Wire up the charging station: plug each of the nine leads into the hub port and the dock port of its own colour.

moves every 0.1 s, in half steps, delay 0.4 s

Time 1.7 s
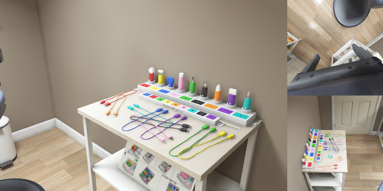C522 R387563416500600500470500595110e331474469

hold
B501498500
B504494500
B509487500
B513481500
B517474501
B521469501
R501500499 B525463501
B529459501
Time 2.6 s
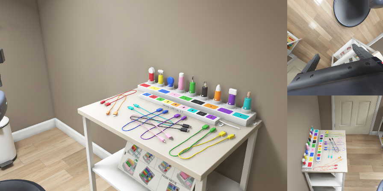C522 R393563412500600500470500595110e335474465

B531455501
B534450501
B536447501
B538444501
B539443501
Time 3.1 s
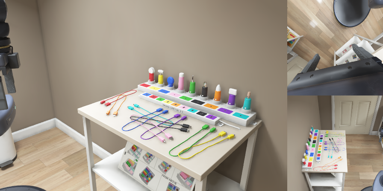C522 R414563396500600500470500595110e355474450

B540441501
B541440501
B540441501
B540441501
B539443501
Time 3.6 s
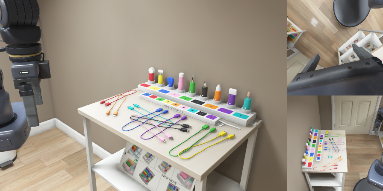C522 R444563373500600500469500595110e384474428

B538445501
B536448501
B533451501
B530455501
B527460501
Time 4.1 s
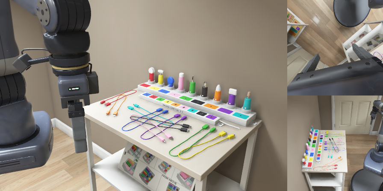C522 R471563353500600500469500595110e414474405

B523466500
B520471500
B516477501
B512484501
B507490500
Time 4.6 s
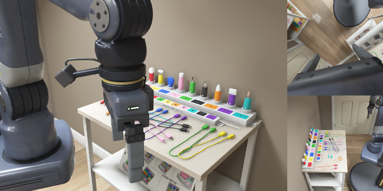C522 R493563336500600500469500595110e436474388

hold
hold
hold
hold
hold
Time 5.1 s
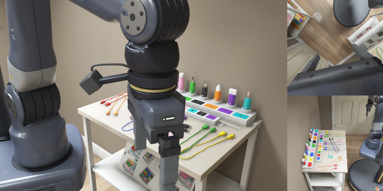C522 R501563330500600500469500595110e444474382

R501500521500500500460
R504500545500498497460
R506498577502496493460
R506498601503494492460
R507500613505492490460
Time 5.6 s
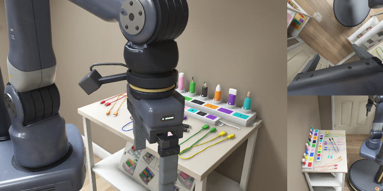C522 R501563332500600500469500595109e443473383

R507502616505490490460
R507502616505490490460
R507502616506492489460
R508504618506492489467
R508506618506490489500
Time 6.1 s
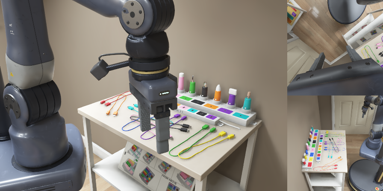C522 R503564358508600502463501593064e432471394

R508506618507490490500
R508508615507492490500
R508510615507490490500
R510510616508490488500
R510510616509492489500
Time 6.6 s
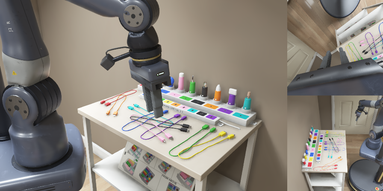C522 R505565392518598508455501589022e422471399

R508510618507492490500
R508510618507490490500
R508510618509490489500
R510510616509490489500
R511508618507490490500
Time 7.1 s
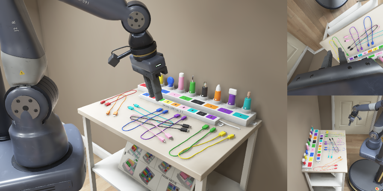C522 R508568423526595515448501585022e422471397

R508508618507490490500
R508506618509490492500
R508506618509490492500
R510504616510490490500
R508504618510492490500
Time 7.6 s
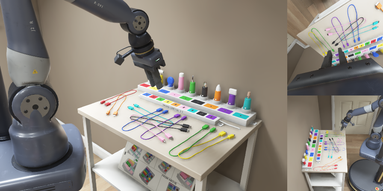C522 R510571454533592523440501580022e431471401

R508502615509492492500
R508502615507490490500
R509502606507490490500
R506500579509492492500
R504500551507494496500
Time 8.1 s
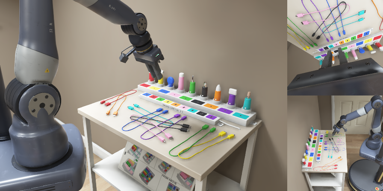C522 R512571486538587533434500575022e442473414

R502498523
hold
R501498499501500499500
hold
hold
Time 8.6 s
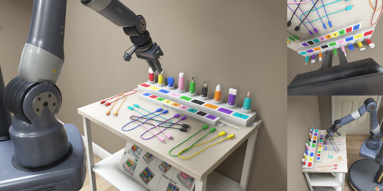C522 R514572501540583539430500572022e447477424

hold
hold
R499498496
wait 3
R500502497
R500510497e500512500
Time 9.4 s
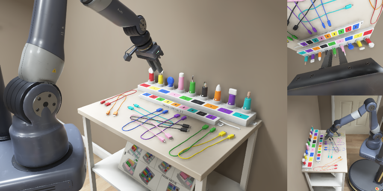C522 R514572501540583539430500572022e446477424

R500524497e500528500
R500538497e500540500
R500548500e503544503
R499552499e504546504
R499546499e501544501
R500540497e500542500
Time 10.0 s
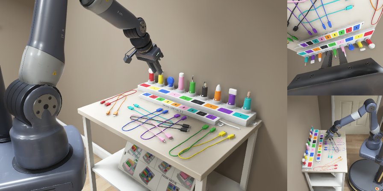C522 R514577501540583539430500572022e447482424

R500540497e500542500
R500540497e500542500
R499538499e500540500
R499536499e500540500
R499538499e500540500
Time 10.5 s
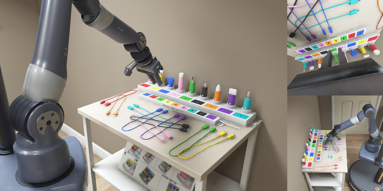C522 R514589501540583539430500572022e447494425

R500538497e500540500
R500538497e500540500
R500534497e499540499
R500522500e495536494
R500510500
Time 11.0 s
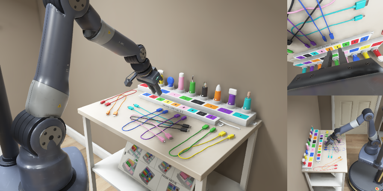C522 R514601501540583539430500572022e447504425

hold
R500498497
hold
hold
R508532500500502500500
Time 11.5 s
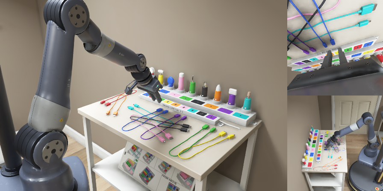C522 R514606501540583539431500572022e446511424

R517560503
R513556502500502500500
R503534500
R499520499
R499512499
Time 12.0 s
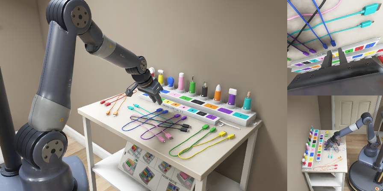C522 R516614502540583538431500573022e450513428

hold
hold
R500500497500500500478
hold
hold
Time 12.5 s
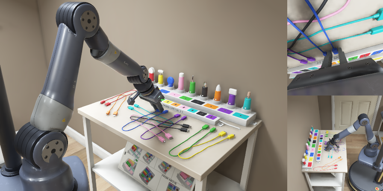C522 R516618502541583538432500573022e452515430

hold
R499498499
R499494499
R499486499
R501476499
R501472499
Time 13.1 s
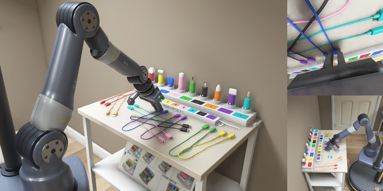C522 R516618502541583538432500573015e452515430

R500480497
R499492499
hold
hold
R500492497499502501500
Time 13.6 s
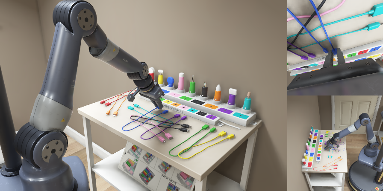C522 R516613502541583538432500573015e450514428

R500486500497506503500
R499478501493512510500
R498472504487520515500
R495470510484524521500
R491472517485526522500
R486478521485526522500
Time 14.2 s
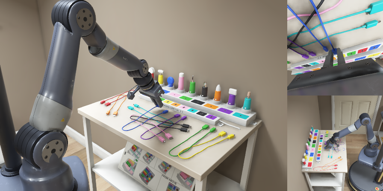C522 R516611502540584535434500575015e450513428

R485488522486526524500
R482492525488526525500
R481494523489526524500
R479496522491526525500
R477496522493526525500
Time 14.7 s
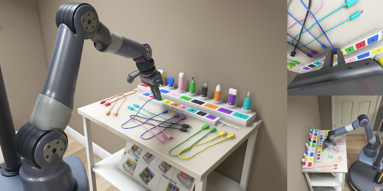C522 R513605507526596513455500589015e453518436

R475496520493526525500
R474494519493526525500
R474494519495526527500
R477494519498526527500
R477494519499526525500
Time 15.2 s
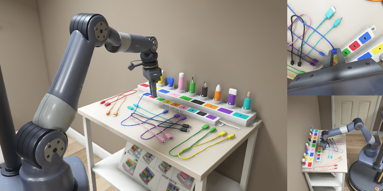C522 R508603513507600502475500597015e458526446

R477492522500526527500
R478492523500526527500
R482492525503526527500
R486492526503526527500
R489492526505526526500
